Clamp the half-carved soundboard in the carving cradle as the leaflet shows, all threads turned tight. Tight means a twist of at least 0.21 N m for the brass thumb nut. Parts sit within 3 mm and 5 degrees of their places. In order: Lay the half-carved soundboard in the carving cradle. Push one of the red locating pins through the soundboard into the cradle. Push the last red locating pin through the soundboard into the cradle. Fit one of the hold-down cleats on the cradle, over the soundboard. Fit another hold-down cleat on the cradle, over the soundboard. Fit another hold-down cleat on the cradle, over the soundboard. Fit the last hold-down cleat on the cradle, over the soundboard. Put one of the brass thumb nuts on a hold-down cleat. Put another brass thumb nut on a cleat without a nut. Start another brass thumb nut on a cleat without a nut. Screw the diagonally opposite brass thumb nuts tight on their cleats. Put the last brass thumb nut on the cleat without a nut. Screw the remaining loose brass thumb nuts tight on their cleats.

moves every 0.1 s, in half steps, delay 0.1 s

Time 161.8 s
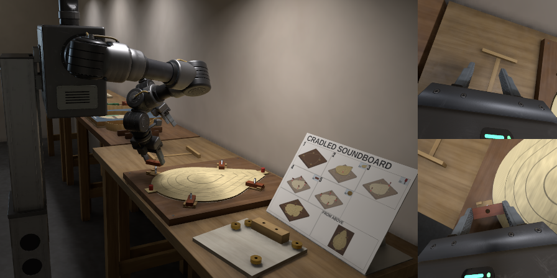C515 R449629642524584549590500456065e487541600 L456613739552580531552500415056e373532753

R503504508
R501508503e503520486
R498512499e505530483
R500514500e504534480
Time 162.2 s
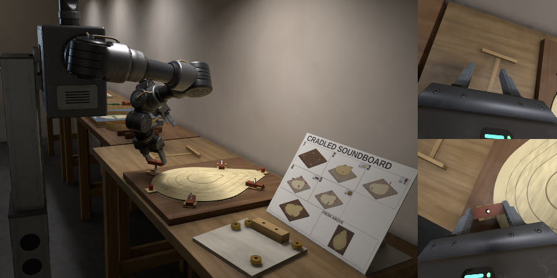C515 R450630644524584549590500456065e489542598 L456613739552580531552500415056e373532753

R501518498e501530483
R501522498
R500526500
R500528500
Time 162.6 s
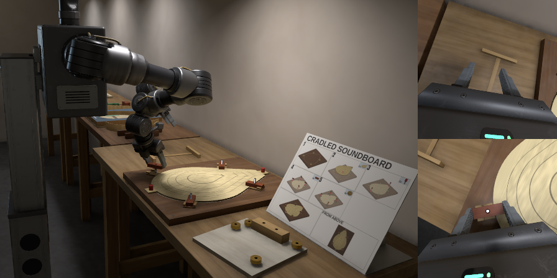C515 R450633643524584549590500456065e489548594 L456613739552580532552500415056e373532753

R498524499
R499518497
R500510500
R500506500
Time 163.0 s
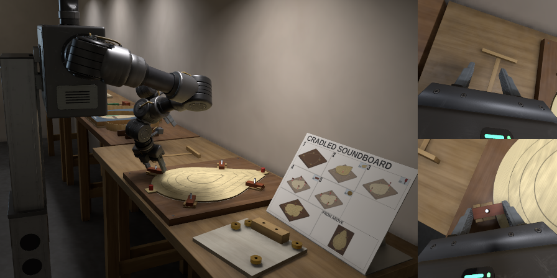C515 R450638643524584549590500456065e490552592 L456613739552580531552500415056e373531753

R500502500
hold
hold
hold
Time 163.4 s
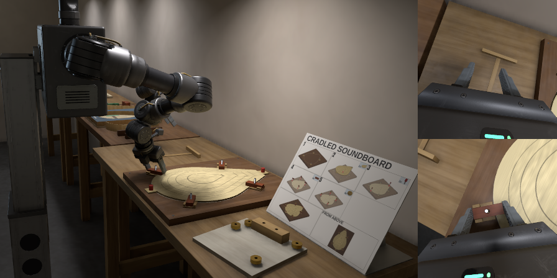C515 R450639644524584549590500456065e490553591 L456613739552580532552500415056e373531753

R501502498500500500512
hold
hold
hold
R500496500
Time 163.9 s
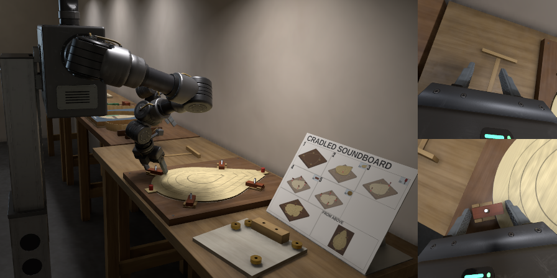C515 R450639643524584549590500456077e490553591 L456613739552580532552500415056e373532753

R501474498
R505450493500502500500
R522438477500508500500
R542442455498516499500e513426516
